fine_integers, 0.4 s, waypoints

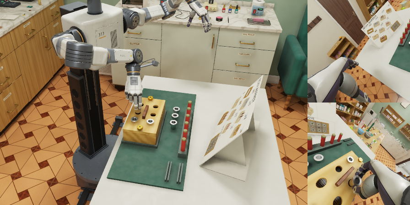R 446 -139 996, 1 0 -100, 67 -74 1, 27, tips 15 26 124, 24 68 125, 6 68 125, -10 43 56, -22 42 51. L 403 425 1193, 0 0 -100, -100 0 0, 96, tips 15 12 123, 21 -106 124, 4 -106 125, -13 -107 122, -28 -104 102. Base. Camera 1189 -981 1810, -50 64 -58, 78 62 2
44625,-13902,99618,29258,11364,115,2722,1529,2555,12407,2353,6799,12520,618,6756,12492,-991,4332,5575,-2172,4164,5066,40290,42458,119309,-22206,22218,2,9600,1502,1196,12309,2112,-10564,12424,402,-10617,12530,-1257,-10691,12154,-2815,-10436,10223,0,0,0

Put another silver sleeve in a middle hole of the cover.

44643,-13873,96579,29201,11580,36,1252,1627,4052,12011,2275,6001,12338,613,5942,12226,-1023,4273,5599,-2134,4165,5065,40316,42484,119238,-22208,22219,1,9600,1501,1196,12309,2112,-10564,12425,402,-10617,12531,-1257,-10691,12154,-2816,-10435,10223,0,3,0
